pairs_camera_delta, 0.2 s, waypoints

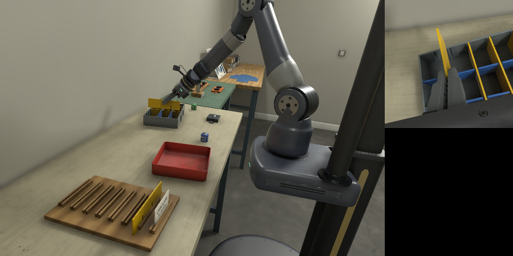R -125 -123 1146, -76 58 30, 8 -37 93, 2. Base. Camera 421, 8 -93 -37

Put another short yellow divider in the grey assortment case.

position x=-2 y=+8 z=+10 rotation rx=-0.4 ry=+1.1 rz=-0.2 grip=-2
